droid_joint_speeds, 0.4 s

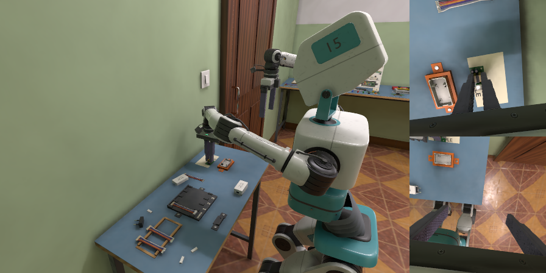R joints 150 43 -110 104 -44 102 -121, 340 -197 271, 0 0 -100, 0 -100 0, 128. L joints 104 -2 -112 53 -65 81 -39, 558 -4 25, 0 0 -100, 100 1 0, 15. Torso joints 224. Base. Camera 27 874 635, 49 -76 -42, -85 -53 -1

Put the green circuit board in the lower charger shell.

[0.00, 0.00, 0.00, 0.00, 0.00, 0.00, 0.00, 0.00, 0.16, 0.03, 0.08, 0.11, 0.06, 0.12, 0.08, 0.93, 0.000, 0.000, 0.000, 0.000]
